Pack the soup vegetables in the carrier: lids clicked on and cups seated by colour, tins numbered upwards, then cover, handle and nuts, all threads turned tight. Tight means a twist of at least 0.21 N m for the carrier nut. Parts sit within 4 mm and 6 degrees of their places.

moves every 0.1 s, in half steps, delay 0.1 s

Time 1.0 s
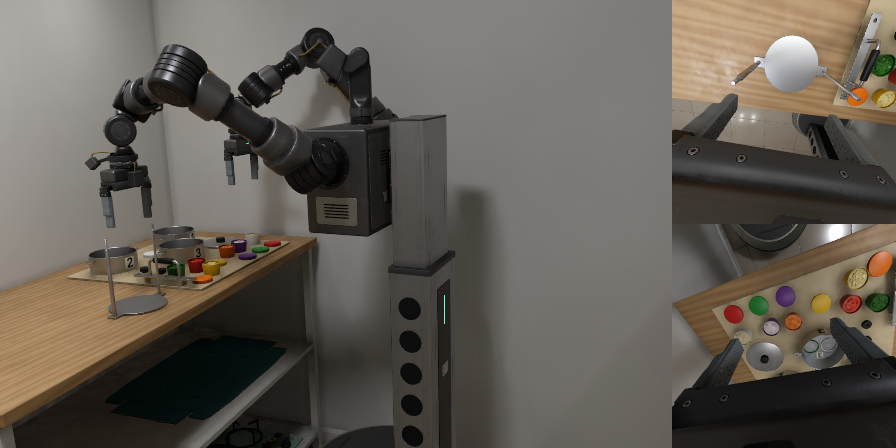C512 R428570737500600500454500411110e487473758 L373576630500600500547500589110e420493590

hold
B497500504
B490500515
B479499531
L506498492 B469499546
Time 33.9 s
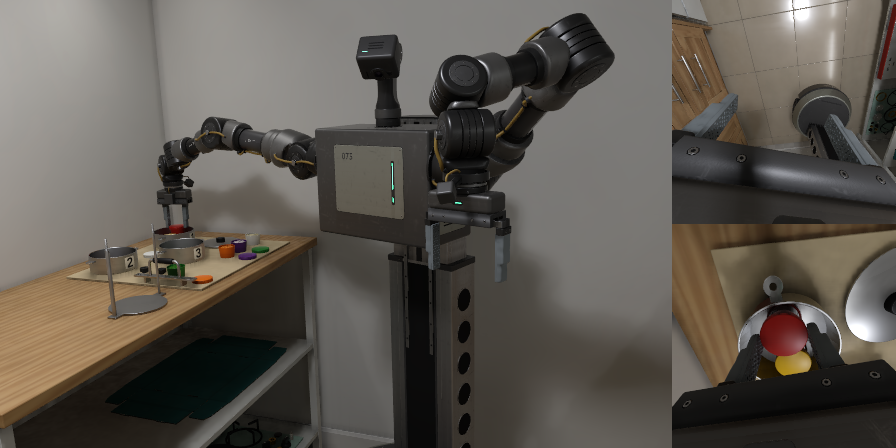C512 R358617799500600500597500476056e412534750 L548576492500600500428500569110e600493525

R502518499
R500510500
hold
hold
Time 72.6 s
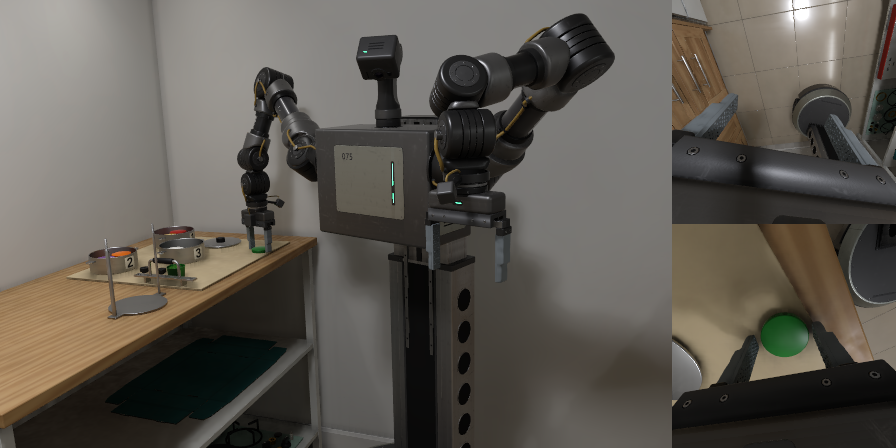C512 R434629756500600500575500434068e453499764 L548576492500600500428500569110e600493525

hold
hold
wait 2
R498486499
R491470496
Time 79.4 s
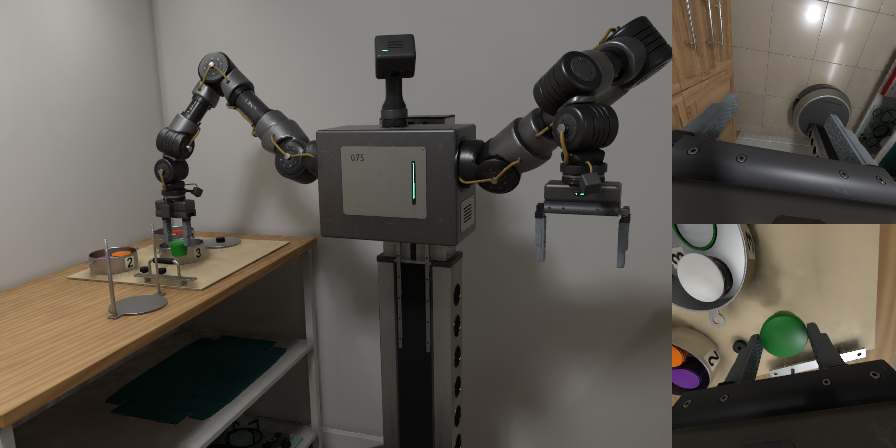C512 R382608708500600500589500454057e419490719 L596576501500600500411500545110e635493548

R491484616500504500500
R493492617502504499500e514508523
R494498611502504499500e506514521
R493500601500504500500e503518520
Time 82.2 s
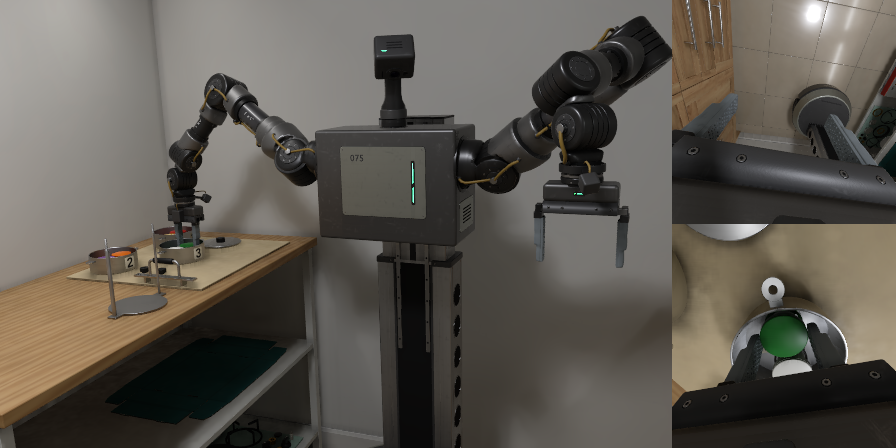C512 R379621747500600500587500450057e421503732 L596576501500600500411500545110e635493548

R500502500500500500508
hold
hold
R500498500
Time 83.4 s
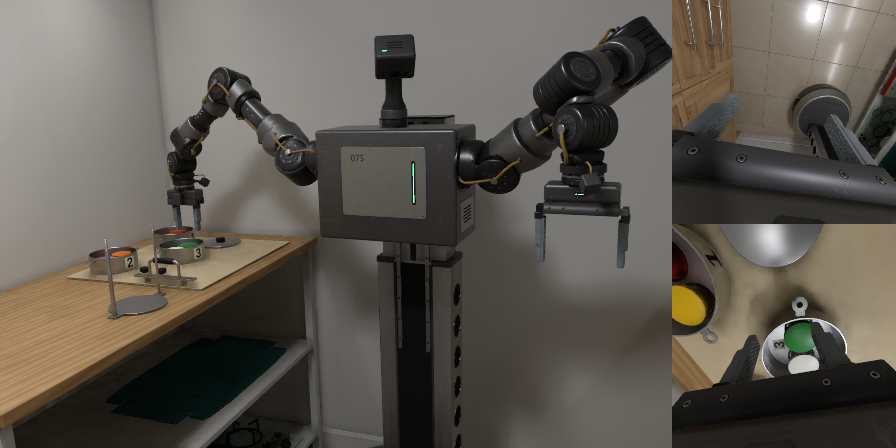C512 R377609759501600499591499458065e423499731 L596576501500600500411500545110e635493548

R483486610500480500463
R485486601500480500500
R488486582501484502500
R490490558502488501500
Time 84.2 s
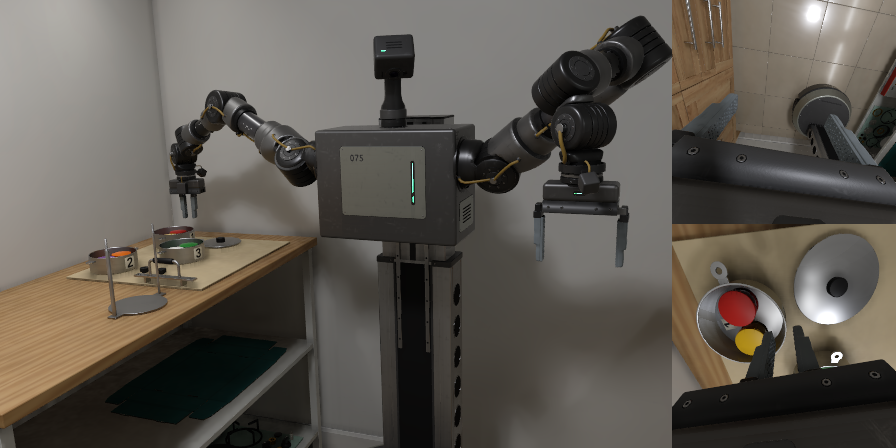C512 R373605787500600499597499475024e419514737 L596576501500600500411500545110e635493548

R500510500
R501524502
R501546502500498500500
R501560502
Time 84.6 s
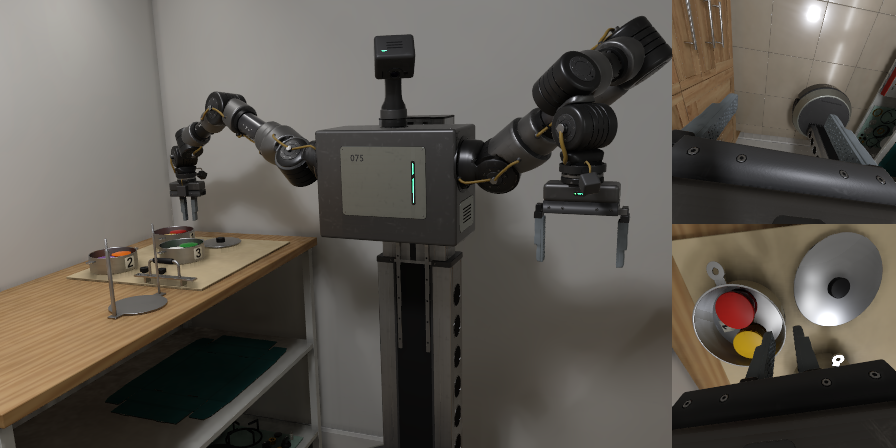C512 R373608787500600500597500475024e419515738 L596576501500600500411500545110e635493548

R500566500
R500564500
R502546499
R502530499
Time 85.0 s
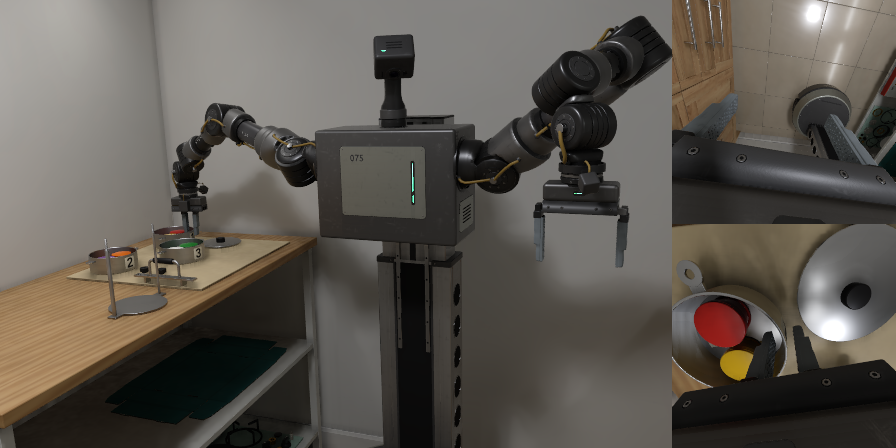C512 R373622787500600499597500476024e417523740 L596576501500600500411500545110e635493548

R500514500
R500508500
hold
hold
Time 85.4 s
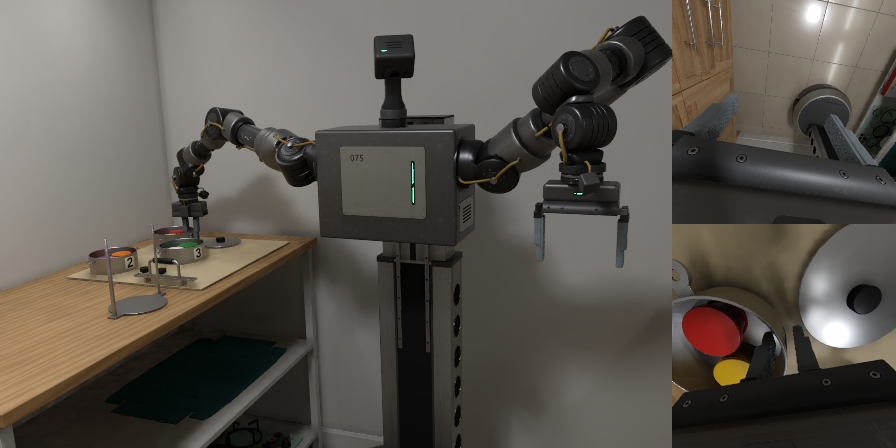C512 R373625787500600500597500476024e417526741 L596576501500600500411500545110e635493548

R500500500500500500476
hold
hold
hold
hold
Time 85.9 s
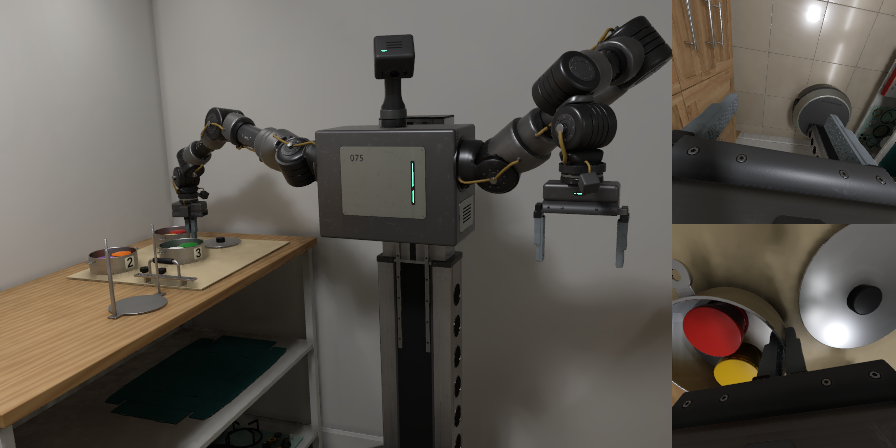C512 R373625787500600500597500476006e417526741 L596576501500600500411500545110e635493548

hold
hold
hold
R499486496501500502500
R497468490502500506500
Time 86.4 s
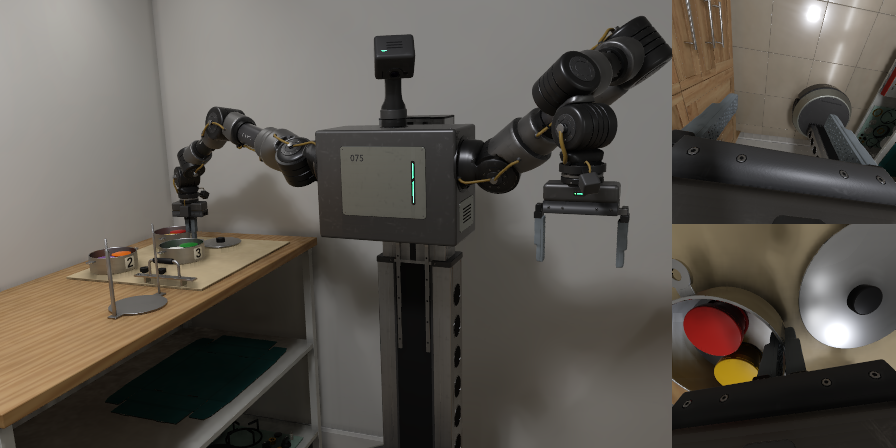C512 R373625787499600500597501476005e417526741 L596576501500600500411500545110e635493548

R498448468502500508500
R497434441502502508500
R497426418
R496430406501502502500e511412456
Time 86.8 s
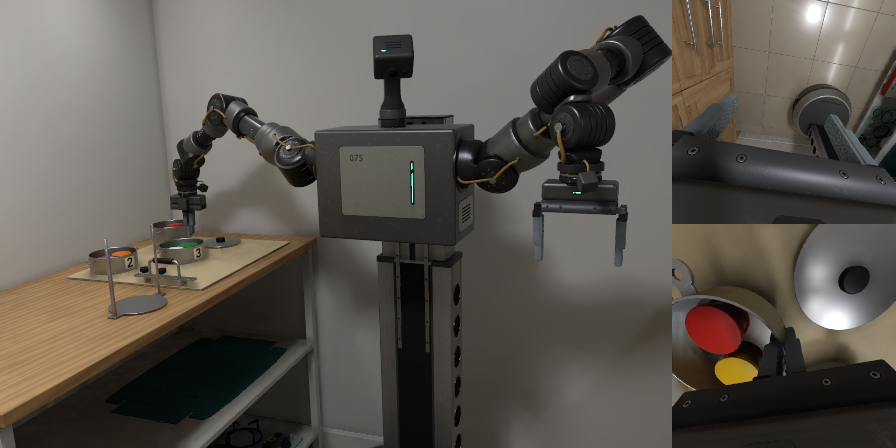C512 R372616781496600501597505475005e420514739 L595576501500600500411500545110e635493548

R496442398498502501500e510420452
R497454393498504501500
R498460391
R500462390498502501500
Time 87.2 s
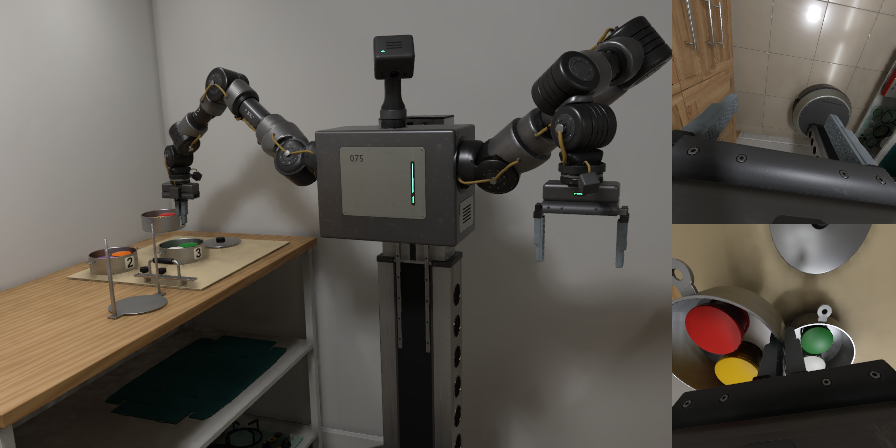C512 R371604760495600502596505473005e423497729 L595576501500600500411500545110e635493548

R501462386498502501500
R504462387500504500500
R504462389
R505462391499502502500
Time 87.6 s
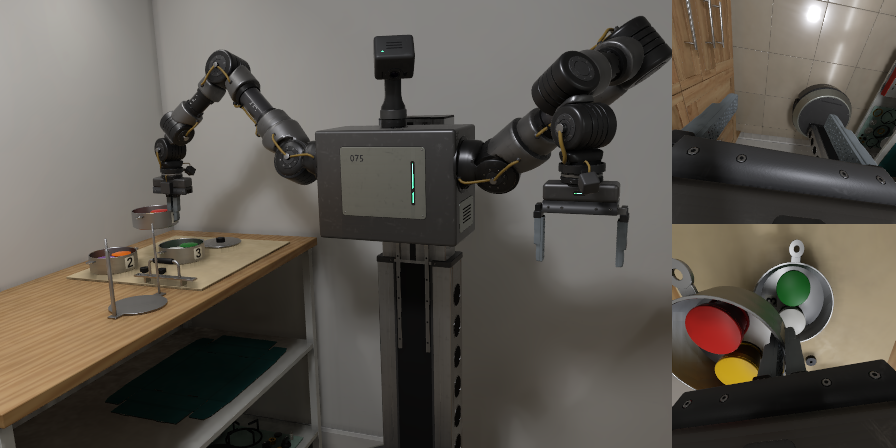C512 R372596737496600502596505472005e425486720 L596576501500600500411500545110e635493548

R507462391499504502500
R509462390
R510462388
R510462388498502501500
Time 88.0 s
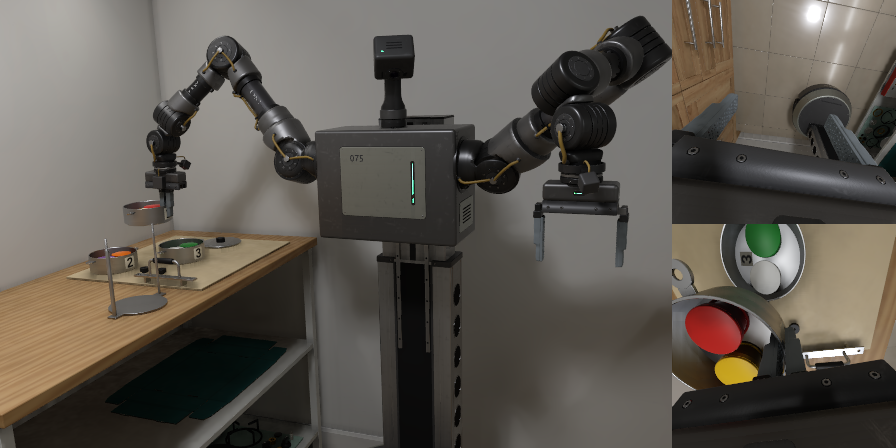C512 R373589714495600502595505469005e428478712 L596576501500600500411500545110e635493548

R511462390498504501500e509486485
R513464391e504496499
R513464391498502501500e493506506
R515466391500502500500e483514506
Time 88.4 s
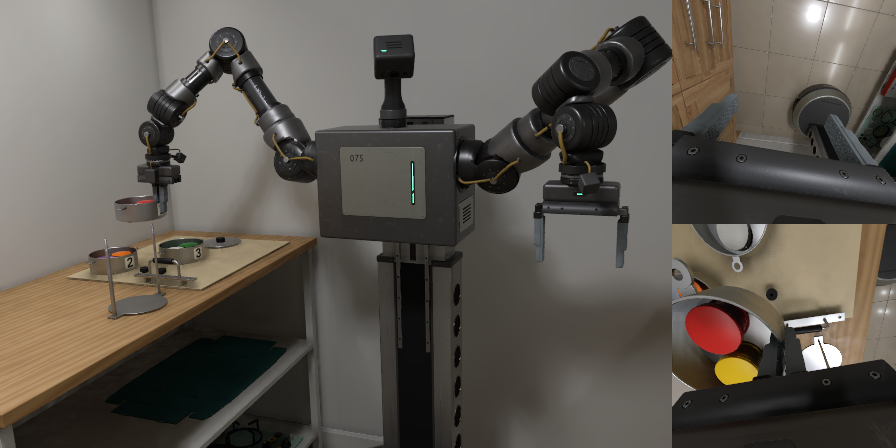C512 R375581691495600502594505467005e430475707 L596576501500600500411500545110e635493548

R517470390500502500500e470524506
R518474388500502500500e456530497
R520480385498502501500e445534486
R522486385498502501500e437536471
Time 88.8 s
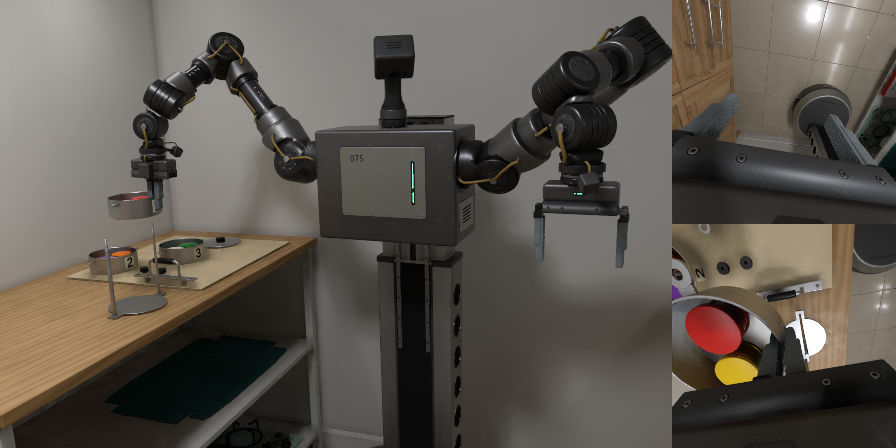C512 R379575668496600503594505465005e424479707 L596576501500600500411500545110e635493548

R522492385498502501500e435534455
R522496387499502502500e449516433
R524498394499502502500
R524498409498502501500
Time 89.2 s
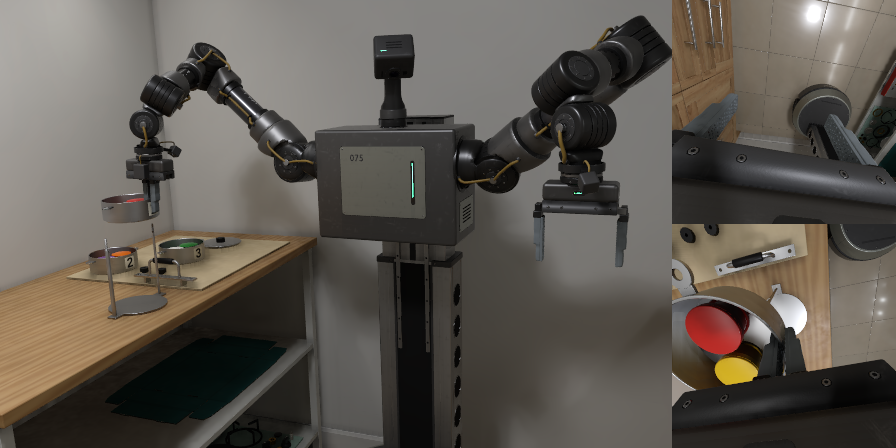C512 R383574645495600502593505463005e411484698 L595576501500600500411500545110e635493548

R518502435
R509508463
R502506485
hold
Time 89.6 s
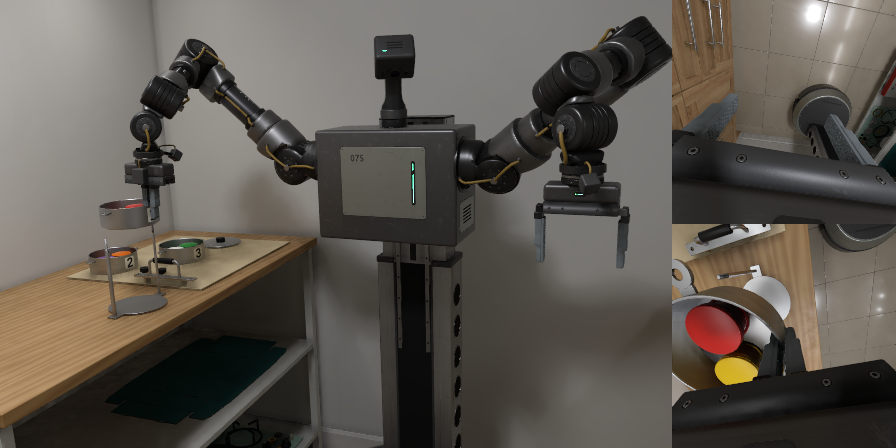C512 R387575630496600502593505462005e408483686 L596576501500600500411500545110e635493548

R501498502501500502500
hold
R500500500
R498510499
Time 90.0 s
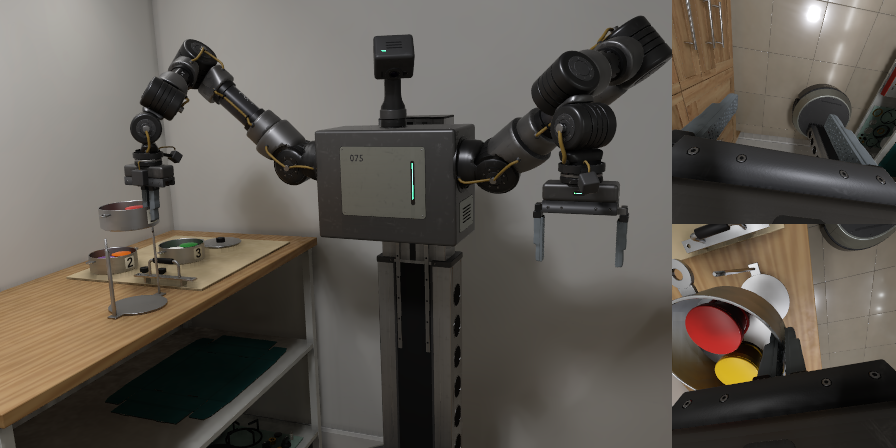C512 R387575630496600501593505462005e408483686 L596576501500600500411500545110e635493548

R498526499503500503500
R498544499
R499552498
R500546500
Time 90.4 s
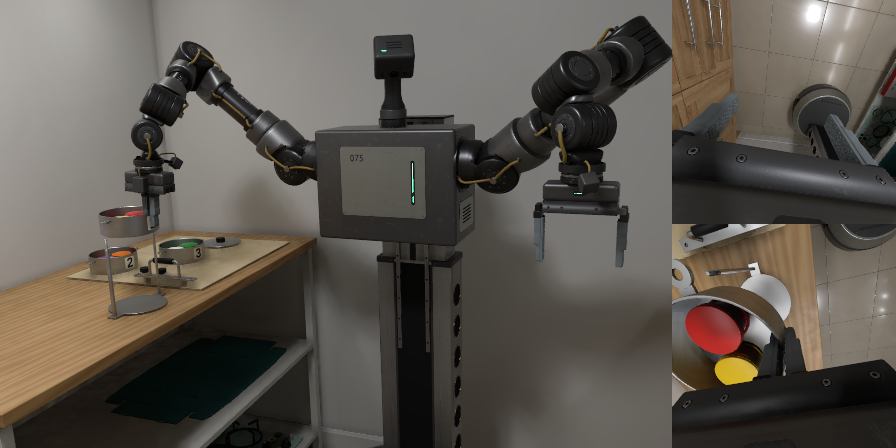C512 R386581630494600503593506463005e406485683 L596576501500600500411500545110e635493548

R500532500
R500520500
R501514502
R502508501
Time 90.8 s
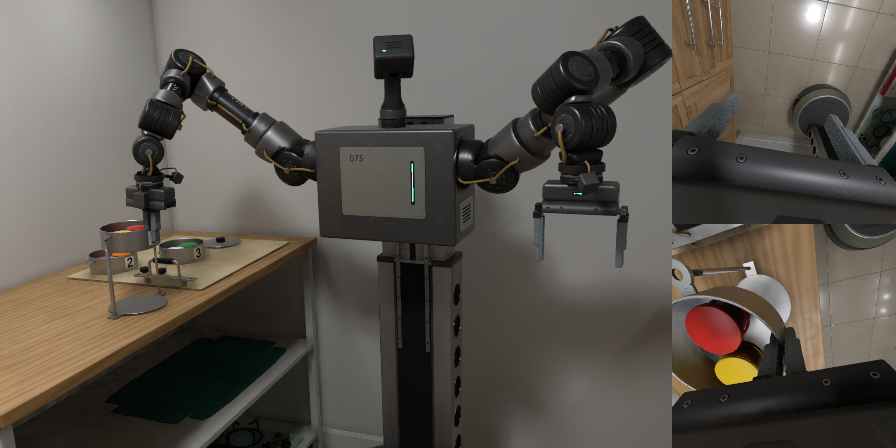C512 R386589629495600503593506462005e402489682 L595576501500600500411500545110e635493548

hold
hold
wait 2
R500508500
R500518500
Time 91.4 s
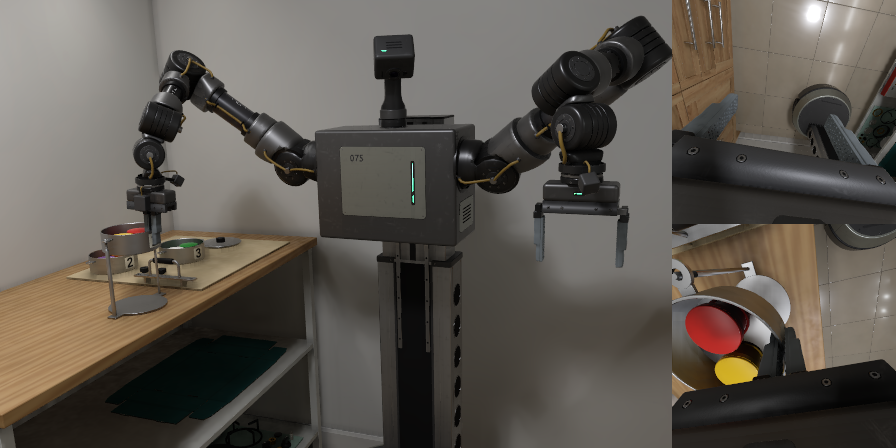C512 R386590630495600503593506462005e401490682 L596576501500600500411500545110e635493548

R500528500
R498532501
R498544501
R501558502
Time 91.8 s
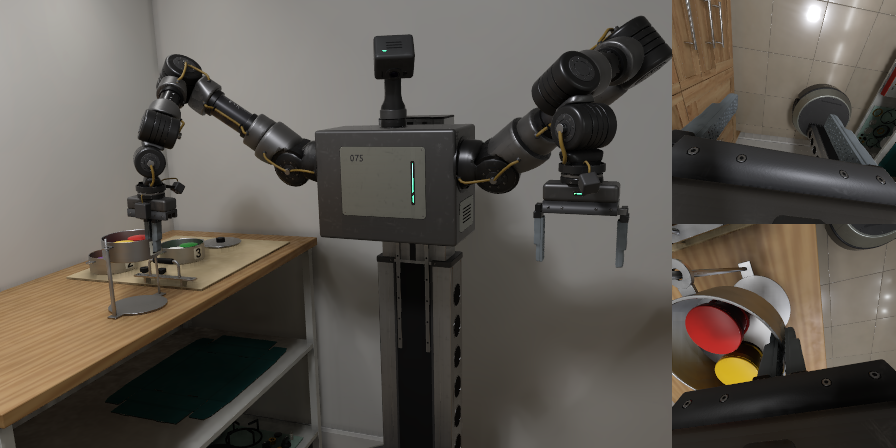C512 R386595629494600503593506463005e399493680 L595576501500600500411500545110e635493548

R502570499
R500576500
R500578500
R500574500
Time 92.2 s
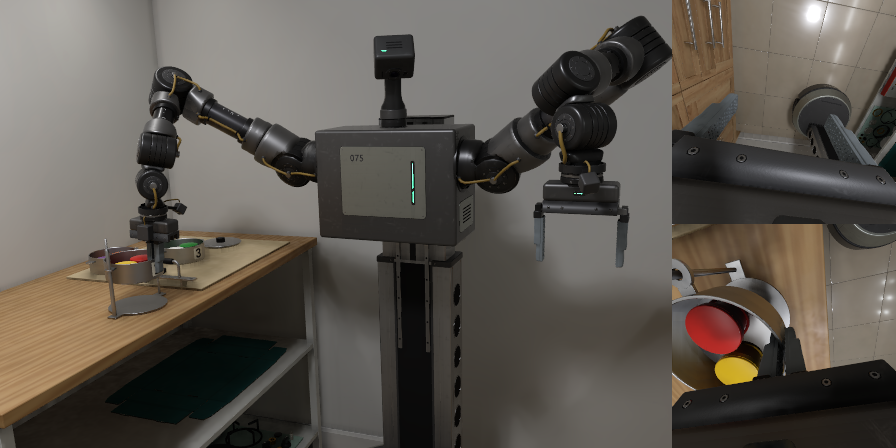C512 R386610629495600503593506463005e393501676 L596576501500600500411500545110e635493548

R502560501
R502542501
R500524500
R500516500
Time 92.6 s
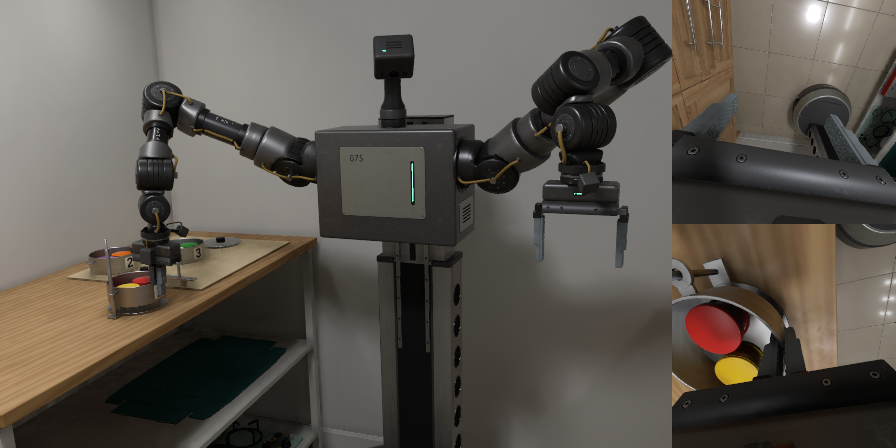C512 R386623630495600503593506463005e388510671 L595576501500600500411500545110e635493548

R500508500
hold
hold
R500500500500500500517
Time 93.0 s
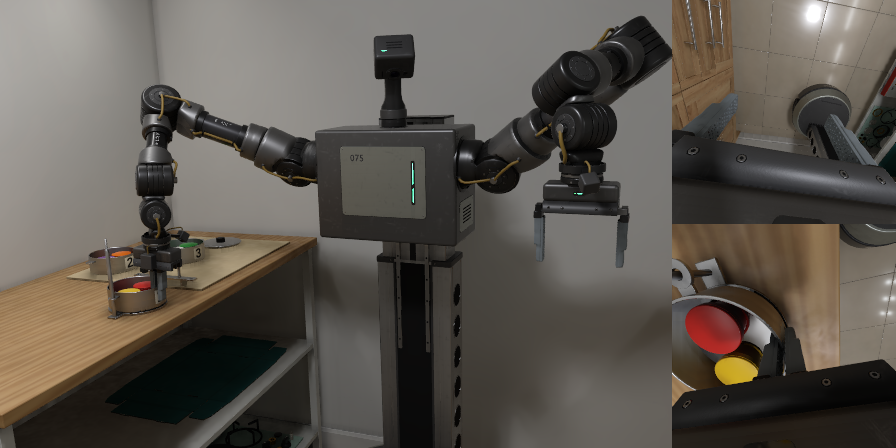C512 R386625630494600503592506462005e388511671 L596576501500600500411500545110e635493548

hold
hold
hold
R500492500
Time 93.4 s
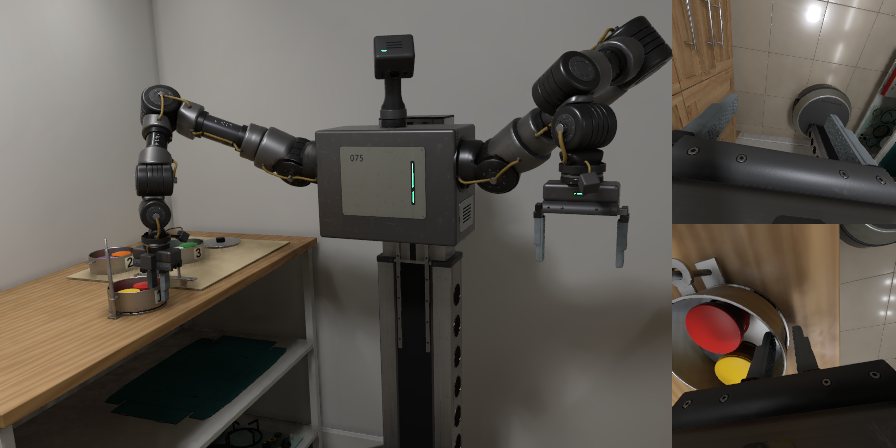C512 R386625629495600502592506462022e388511671 L596576501500600500411500545110e635493548

R500478500
R501458502
R501434502
R491422513e528452536
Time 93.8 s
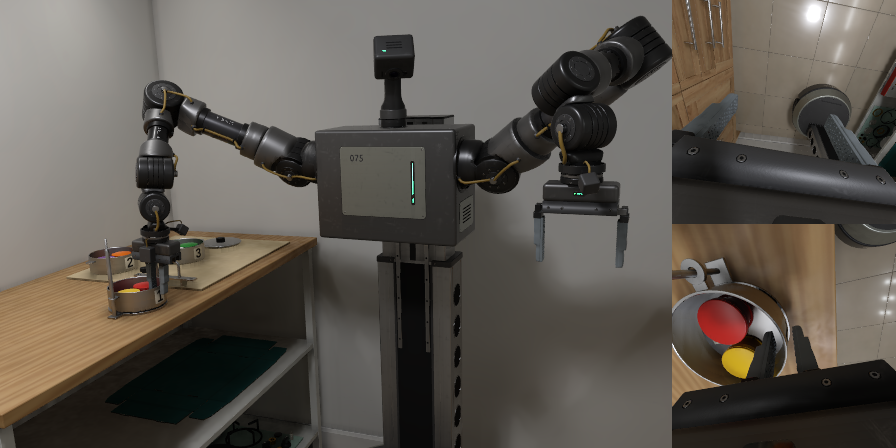C512 R386619630494600502593506463022e389509672 L595576501500600500411500545110e635493548

R476426527499502498500e526460553
R460436546499502496500e524474570
R448444561499502496500
R442446571499504496500
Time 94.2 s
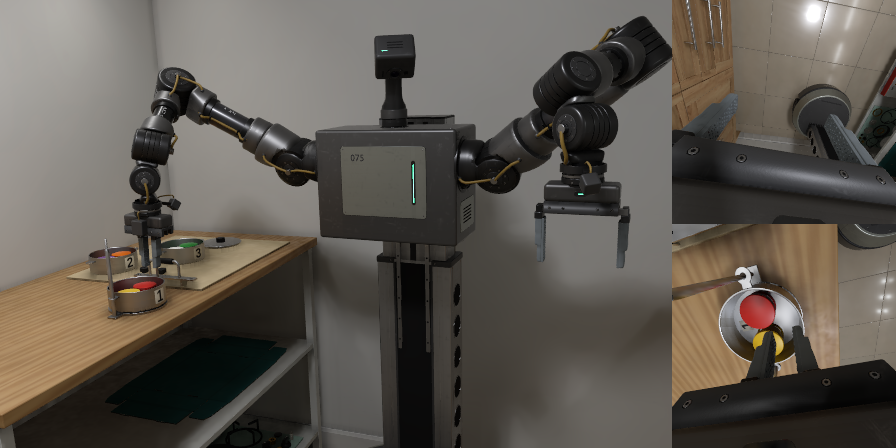C512 R380604636496600501592504462022e394501684 L596576501500600500411500545110e635493548

R443446575498506494500
R446456578
R445476583499504498500
R444496587502504499500
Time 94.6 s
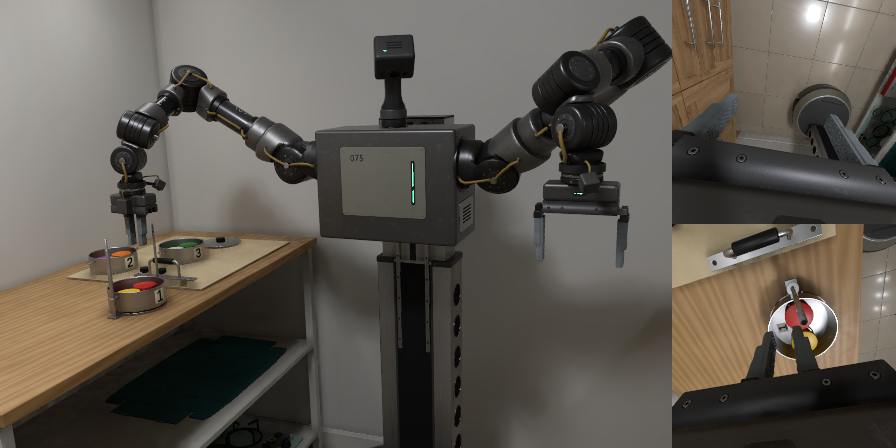C512 R369594652499600500591501459022e400499699 L596576501500600500411500545110e635493548

R444512593502506499500e511506532
R445518597
R449520596501504502500
R455520597501506502500
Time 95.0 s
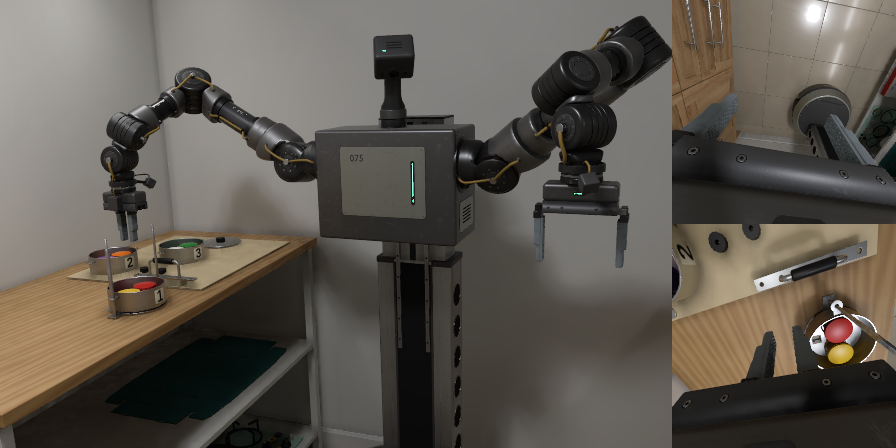C512 R357597671500600500590500456022e402500706 L595576501500600500411500545110e635493548

R457520598
R460520599502504501500
R462520601502506499500
R468520597
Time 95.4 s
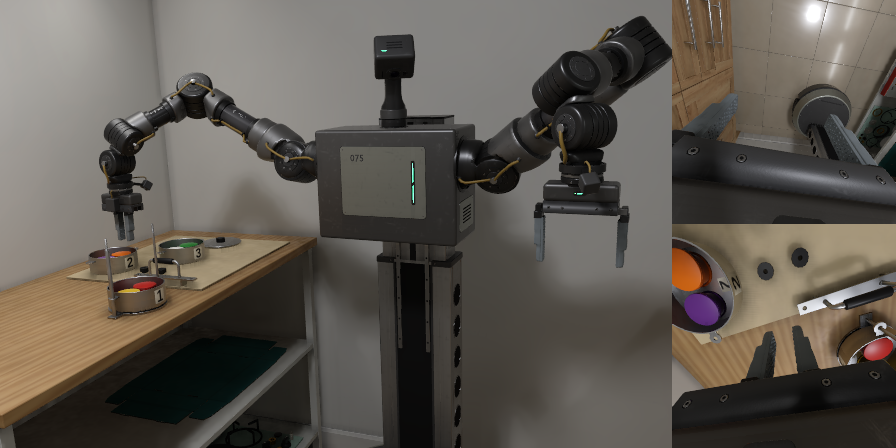C512 R349601692500600500588500453022e403504712 L596576501500600500411500545110e635493548

R472518592501504502500
R478514576501504502500
R486508555
R492504531
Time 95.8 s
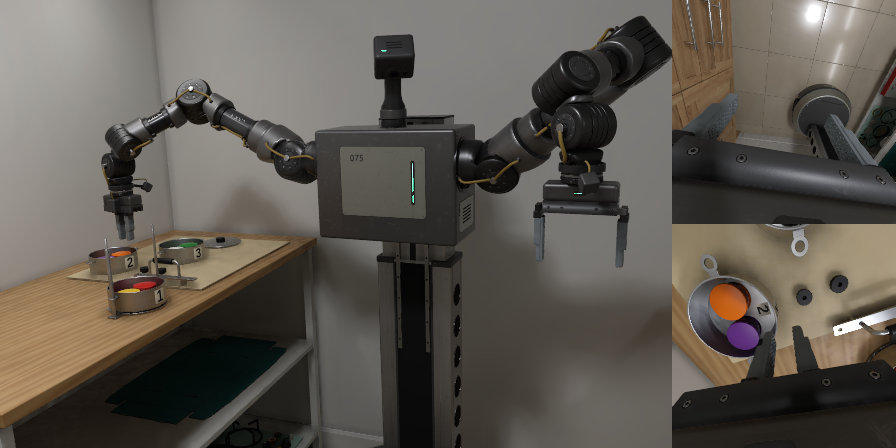C512 R343604710500600500587500450022e403508715 L596576501500600500411500545110e635493548

hold
R501500502
hold
hold
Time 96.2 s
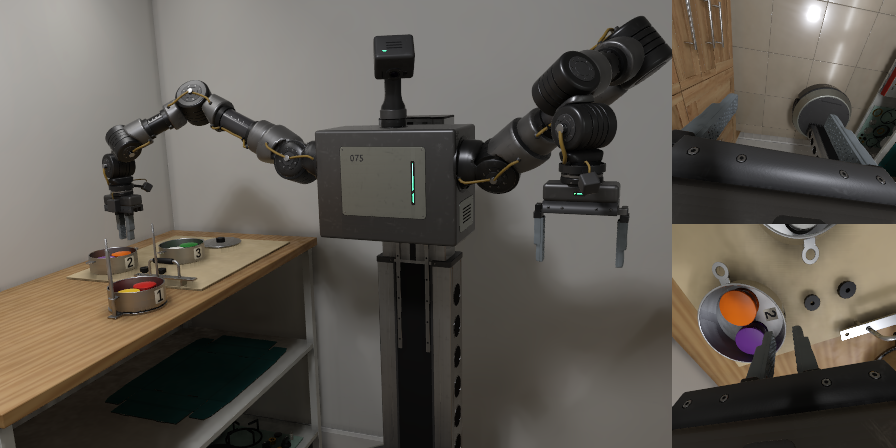C512 R343605712500600500587501450022e402509715 L596576501500600500411500545110e635493548

R500512500
R500526500
R500546500
R499562498
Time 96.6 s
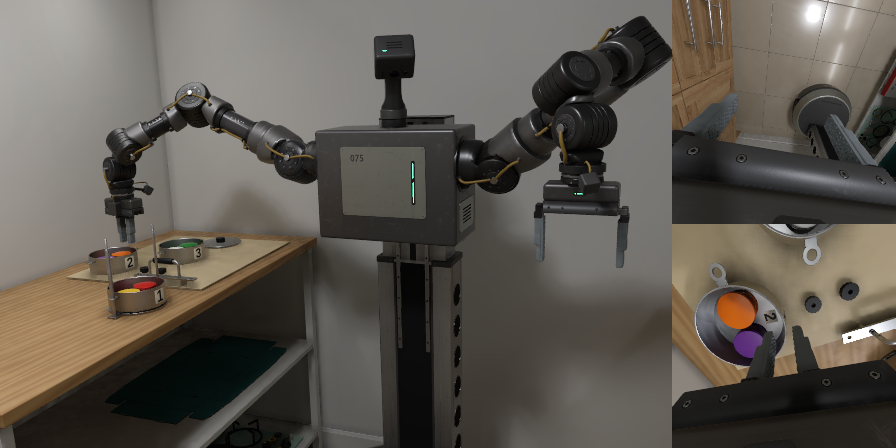C512 R343608712499600501587501450022e402510716 L596576501500600500411500545110e635493548

R500570500
R500564500
R500548500
R500530500
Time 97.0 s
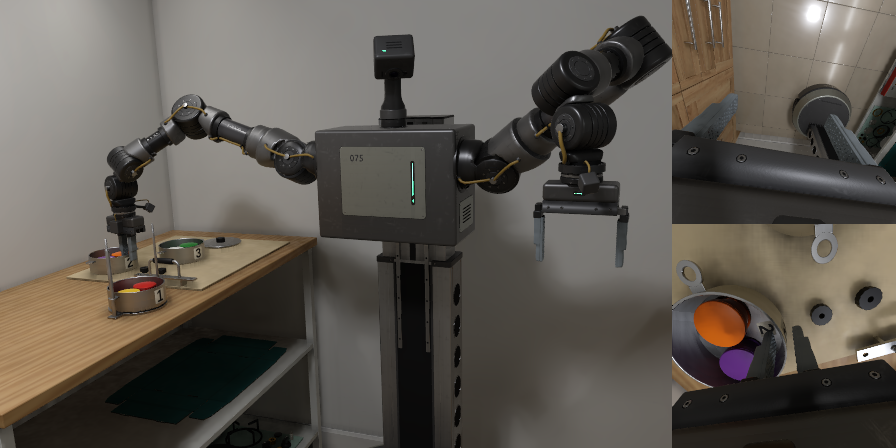C512 R343622712500600500587500450022e399519717 L595576501500600500411500545110e635493548

R500516500500500500500
R500506500
hold
hold
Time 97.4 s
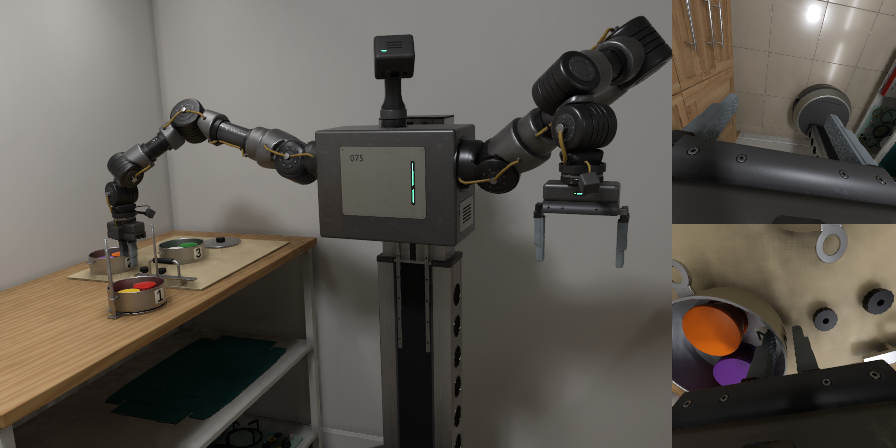C512 R342625712500600500587500450022e397522717 L596576501500600500411500545110e635493548

R500500500500500500478
hold
hold
R502500499
hold
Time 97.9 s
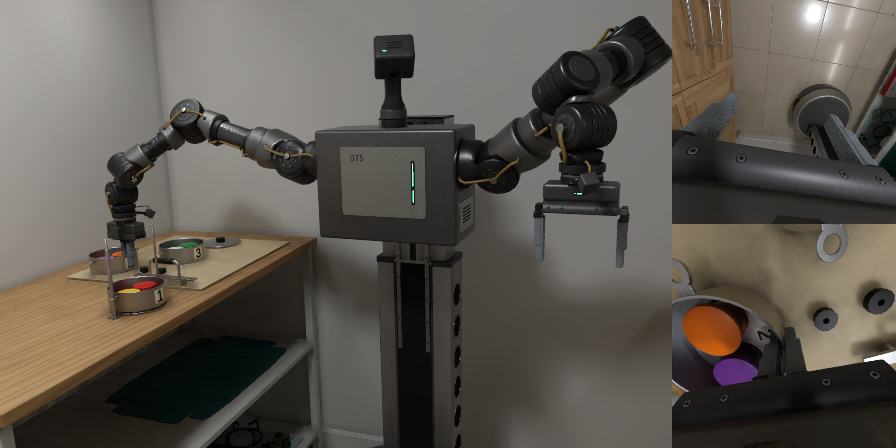C512 R342625712500600501587501450006e397522717 L596576501500600500411500545110e635493548

hold
hold
hold
R499484498501496502500
R500468494503492505500
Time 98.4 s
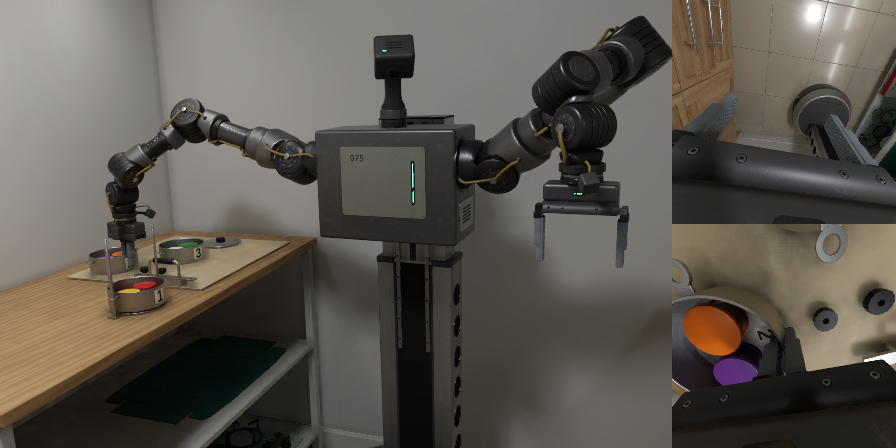C512 R342625712499600501587501450005e398521717 L596576501500600500411500545110e635493548

R502458483504476507500e513458495
R505458470502460506500e512456489
R508454459501444504500
R508454450501436502500
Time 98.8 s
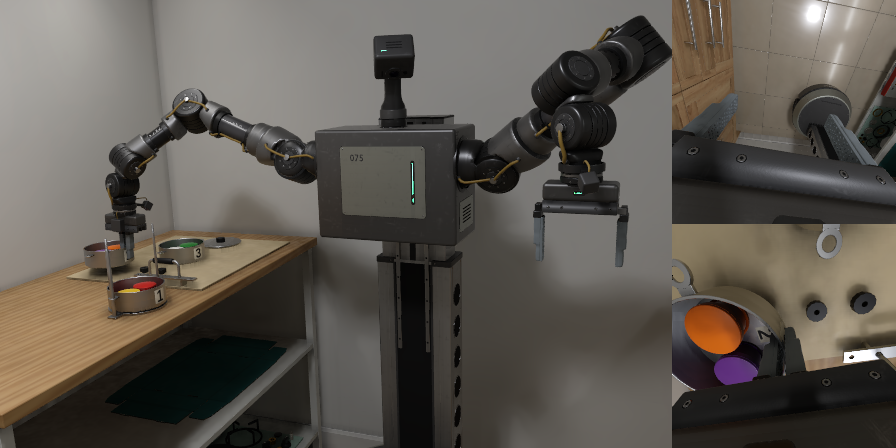C512 R343617708495600501595505470005e400514716 L596576501500600500411500545110e635493548

R509454446501432502500
R509456448501432502500
R509454448501432502500
R509454448500432500500
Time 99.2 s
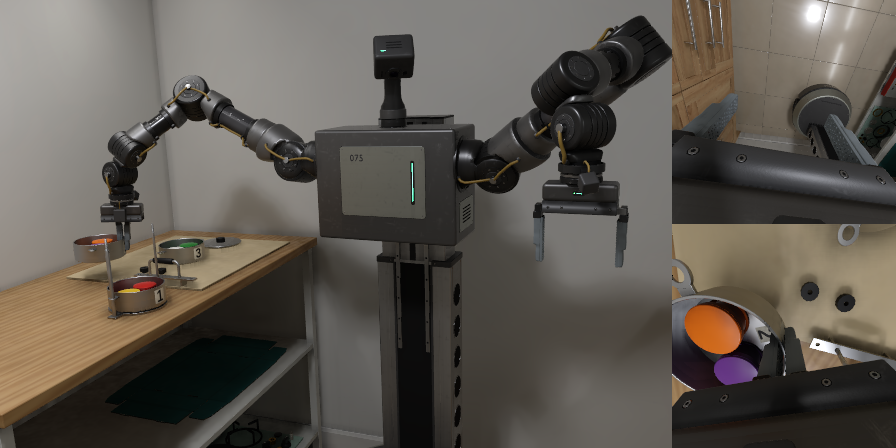C512 R345608697495600500598505518005e402505712 L595576501500600500411500545110e635493548

R509454446498430501500
R509454448498430501500
R509454448498432501500
R511454447500432500500
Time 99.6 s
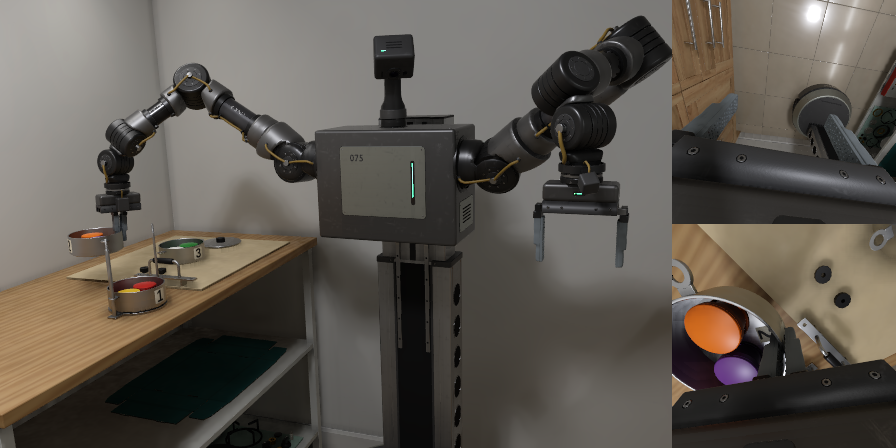C512 R347599686496600497577505564005e404497705 L595576501500600500411500545110e635493548

R511454447501432502500
R510456450499432502500e514462457
R511456447498432501500
R511454447498432501500
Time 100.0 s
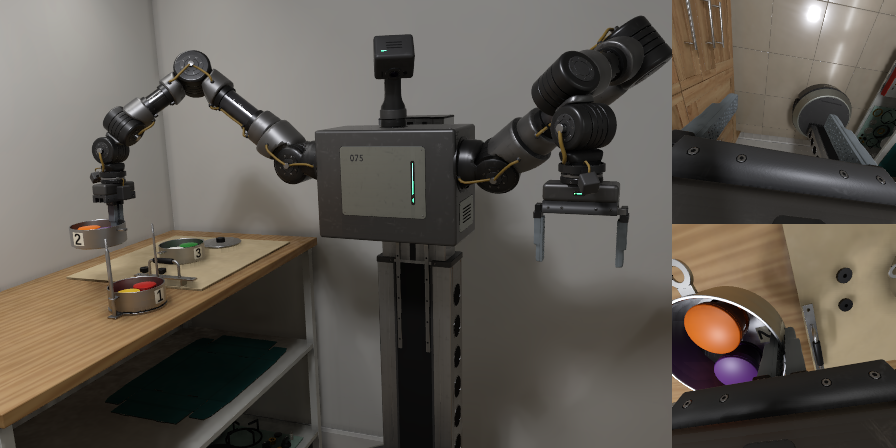C512 R349590675498600496536505593005e406489696 L595576501500600500411500545110e635493548

R510454450498432501500
R510456450498432501500
R510456450498432501500e509486479
R509456448498432501500e502496493
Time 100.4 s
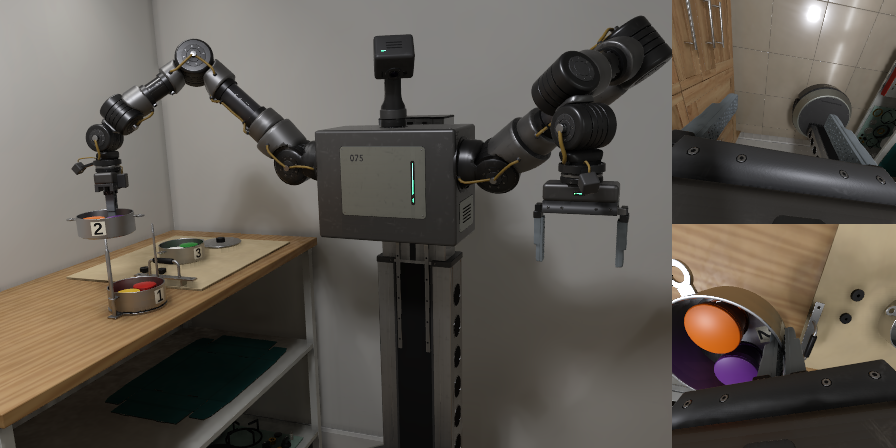C512 R351581664501600495487505599005e409482687 L595576501500600500411500545110e635493548

R510462450498432501500e497502495
R510472450500432500500e493504487
R512484449499432498500e486510487
R511494447498432499500e484512486
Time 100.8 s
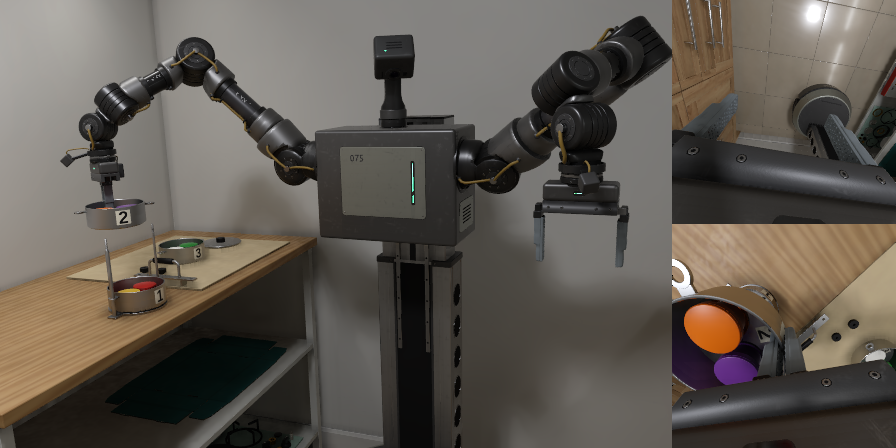C512 R353574654503600496441504581005e409482684 L596576501500600500411500545110e635493548

R510500452498436499500e484510479
R507504457498442501500e488510476
R506504467498456501500e489510482
R507504478498470499500e491508488
